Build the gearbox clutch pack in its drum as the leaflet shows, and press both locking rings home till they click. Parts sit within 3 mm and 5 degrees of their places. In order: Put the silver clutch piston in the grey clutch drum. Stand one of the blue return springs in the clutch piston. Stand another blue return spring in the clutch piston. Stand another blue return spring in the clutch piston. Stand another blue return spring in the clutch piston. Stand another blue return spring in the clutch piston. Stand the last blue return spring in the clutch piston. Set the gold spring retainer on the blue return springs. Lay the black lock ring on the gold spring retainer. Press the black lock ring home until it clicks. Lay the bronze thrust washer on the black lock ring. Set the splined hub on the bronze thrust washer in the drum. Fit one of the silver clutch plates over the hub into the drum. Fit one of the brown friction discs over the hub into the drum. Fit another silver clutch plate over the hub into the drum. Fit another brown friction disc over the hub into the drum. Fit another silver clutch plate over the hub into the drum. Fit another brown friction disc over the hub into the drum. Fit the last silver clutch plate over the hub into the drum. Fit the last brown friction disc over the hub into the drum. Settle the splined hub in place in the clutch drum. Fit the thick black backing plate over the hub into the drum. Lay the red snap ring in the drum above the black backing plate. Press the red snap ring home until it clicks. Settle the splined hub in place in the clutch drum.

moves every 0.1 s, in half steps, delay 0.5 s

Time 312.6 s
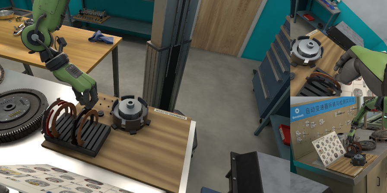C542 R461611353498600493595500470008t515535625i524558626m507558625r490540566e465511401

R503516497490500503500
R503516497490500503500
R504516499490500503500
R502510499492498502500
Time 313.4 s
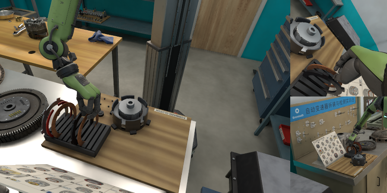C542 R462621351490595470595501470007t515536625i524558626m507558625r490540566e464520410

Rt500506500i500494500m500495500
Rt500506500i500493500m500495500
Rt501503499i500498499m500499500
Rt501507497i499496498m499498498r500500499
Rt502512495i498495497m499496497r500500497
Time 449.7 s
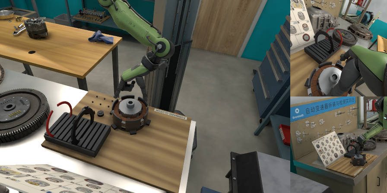C542 R495627379497598478400498504071t515488623i515604624m507544574r490540566e475554438

R501518497504500501500
R502510499
R501504502
R501502502500500500500m499500501
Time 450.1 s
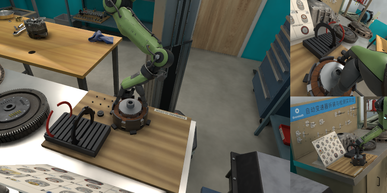C542 R495634379498599484400499504071t515488623i515604624m507544574r490540566e479558438

hold
hold
hold
hold
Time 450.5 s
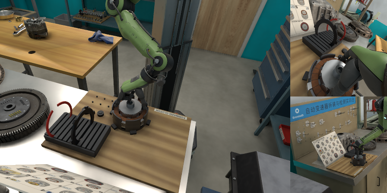C542 R495637379498599486400499505071t515488623i515604624m507544574r490540566e481560438

Rt500510502i500495501
hold
Rt500509501i500495500
Rt500506501m500500501
Rt501517503i500486503m501500498r500501498
Rt501529502i501475503m501500497r500500497
Rt501533501i501471502r500500497
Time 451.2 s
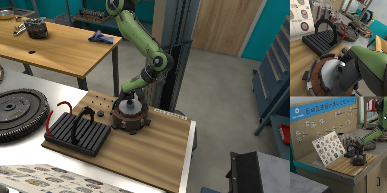C542 R495637379498599487400499505064t515492624i515600625m506544573r490540566e481560438

Rm500500497r500500497
Rm500500497r500500497
Ri501472502m500500497r500500497
R498500501t502531501m500500497r500500497
hold
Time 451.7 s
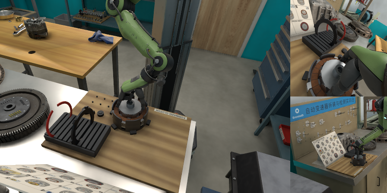C542 R495637379498599487400498505061t515494624i515598626m506544572r490541564e481560438

R499500498502496499500m500500497r500501497
R499500498504492501500
R499500498504490501500
R499500498504490501500m500501498r500501499
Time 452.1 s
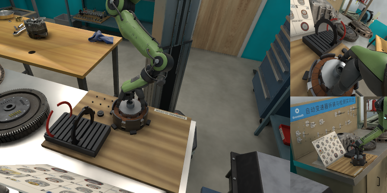C542 R495637379498599487400499504060t514496624i515597626m507544568r490540561e481560438

R499500498504490501500
R499500498504490501500
R499500498504490501500
R499500498504490501500
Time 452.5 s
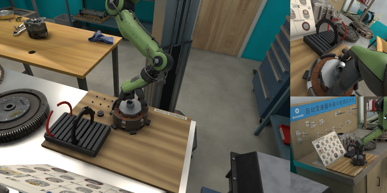C542 R495637379498599488400499501060t515496625i515597626m507544564r490541557e481560438

R499500498504490501500
R499500498504490501500
R499500498504490501500
R499500498504492501500
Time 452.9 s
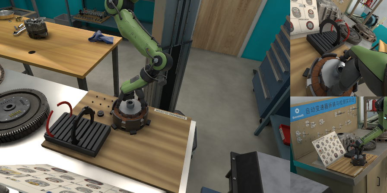C542 R495637379499600491400499495060t516496625i515598626m507545563r490542556e480559438

Rt498531501r500501499
hold
Rt496531500
hold
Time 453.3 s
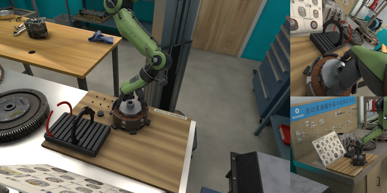C542 R495637379499600494401499487060t517496625i515598626m507545563r490542556e479558438

R498502501500498500500
R497502499503494501500
R497502499504490501500t496530500i503470502
R497502499504490501500
R497502499504490501500t494530500
R497502499507490502500
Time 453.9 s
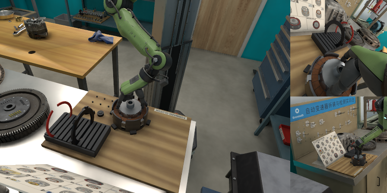C542 R496637379499600496401499484060t517497625i514598626m507545563r490543555e479558437

R496502499505490502500
hold
R496502499500496500500t491530500i504471502
R496502499497500499500
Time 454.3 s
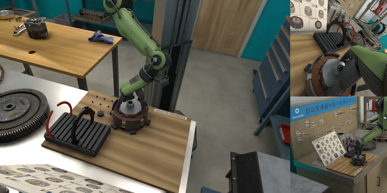C542 R496637379499600498402499480059t518497625i514598626m507545563r490543555e479558437

R496502501497504499500
R496502501496506499500
R496502501496506499500t491530500
R496502501496506499500
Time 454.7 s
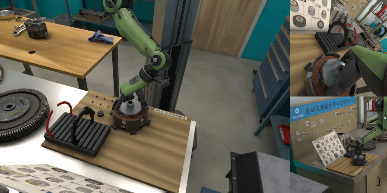C542 R496637379498600501403499476059t519497625i514598626m507545563r490543555e479558437

R496502501496506499500
R497502503496506499500
R497502503497504499500
Rt497530501
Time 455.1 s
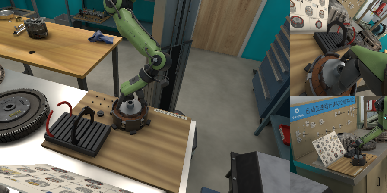C542 R495637379499600498402499481059t516496625i515597626m507545563r490543555e479558437

hold
Rt499531501
hold
Rt499517501i500484502
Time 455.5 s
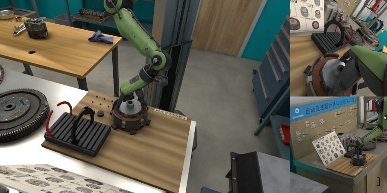C542 R495637379499600495401499486060t513496625i517597626m507545563r490543555e479558437

Rt500501500i500498500
R497502503500500500500t500499500i500501500
Rt499498500i500502500
Rt499498500i500503499
R500500500t500496499i500504499m500499502r500499502
Rt501496499i499506498m500499506r500498506
Rt502496499i498507497m500498507r500498508
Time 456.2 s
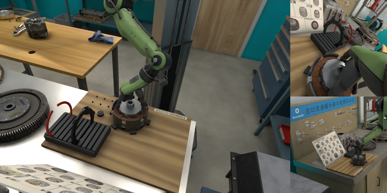C542 R495637379499600494401499487061t513495624i517598626m507545563r490543555e479558437

Rt502498500i498504499m500499507r500498506
Rt501500500m500500505r500499505
R500498500m500501504
R500492500498500501500
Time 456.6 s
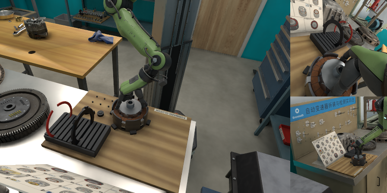C542 R495637379499600494401499487067t513490624i517600626m507544563r490543556e479558438

R500480500496500499500
R498462501490500502500
R499448503487500500500
R501442504485498501500
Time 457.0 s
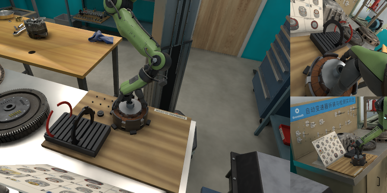C542 R495637379499600494401499487071t515488623i515605624m507543572r490540564e479558438

R503454503489498500500
R503476501
hold
hold
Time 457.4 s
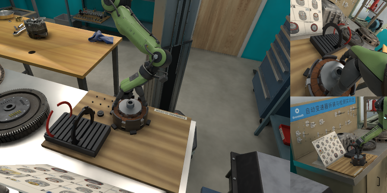C542 R495633379499600490401498487072t515488623i515606623m507544574r490540566e476555437

R500500500500500500500
hold
hold
hold
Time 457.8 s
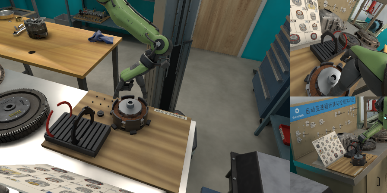C542 R495624379499598483401497486072t515488623i515606623m507544574r490540566e471549436

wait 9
Ri501500500m499500502
Ri503500500m499503518
Ri506500501m498518539
Ri507500501m500550546
Rm501554532
Rm502540511
Ri501500500m501521501
hold
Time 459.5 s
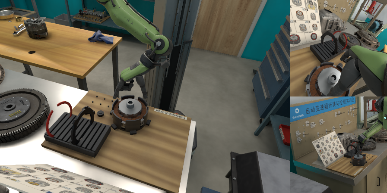C542 R495624379499599483401496486072t515488623i516606624m506543579r490540566e471549436

Rm500505500
hold
R500496500
R500486500e500488500
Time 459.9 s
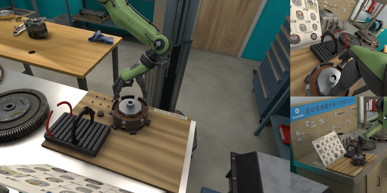C542 R495624379499599483401496486096t515488623i523606624m506597626r490540566e471549436

R500478500e503478501
R500480500e503480501
hold
hold
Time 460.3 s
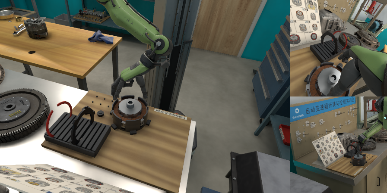C542 R495624379499598483401496486096t515488623i524605624m506606626r490540566e471549436

hold
hold
R495508481503482501500t500511502i500494501m500494500
R488520462506464500500t500517502i500488501m500488500
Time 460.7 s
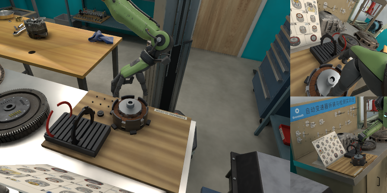C542 R495620379499599483401496486096t515488623i524605624m506606626r490540566e471545436

R481526447508448499500t500515501i500489500m500489500
R477526442508438499500t500510500i500493499m500489500
R476524447509434501500t500509499i500492499m500488500
R477518455509434501500t500513500i500489500m500488500
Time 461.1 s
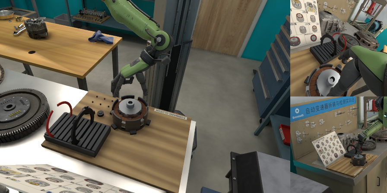C542 R495621378500599484402497482096t515490623i524603625m506605626r490540566e470545436

R479512465508434499500t500513500i500489500m500488500
R480508473508434499500t500511500i500488500m500488500
R479506478509436501500t500509500i500488500m500488500
R477504479509434501500t500509500i500488500m500487500
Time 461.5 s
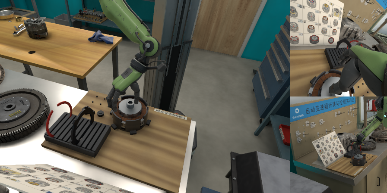C542 R491626366505600491418499442068t515507625i523590626m506590626r490540566e466537429

R478504480508434499500t500509500i500487500m500488500
R479502484506436500500t501505499i500496499m500496499
R479498489504436499500t502522493i499488497m500489496r500500498
R478492491503436497500t500502499i500498499m500498499r500500501
